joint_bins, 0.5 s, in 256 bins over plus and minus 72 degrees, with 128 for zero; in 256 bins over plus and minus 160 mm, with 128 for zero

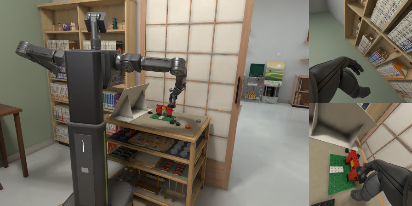R joints 32 90 -62 94 119 -30 -49, 427 -464 162, 0 0 -100, 86 51 0, 42, tips 13 12 104, 20 66 106, 5 66 105, -8 33 56, -18 33 50. L joints 38 108 -69 117 -15 -54 124, 440 599 346, 54 45 -71, -54 -45 -71, 41, tips 13 -12 104, 20 -66 105, 5 -66 105, -8 -33 55, -18 -33 50. Torso joints 772. Base. Camera -1158 -622 578, 95 19 -25, 20 -98 3

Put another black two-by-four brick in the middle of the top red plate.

124 121 127 110 151 104 71 131 128 128 128 128 128 128 128 128 128 128 128 128 128 128 128 128 128 128 128 128 128 128 130 128 128 128 128 128 128 128 128 128 128 128 128 128 128 128 128 128 128 128
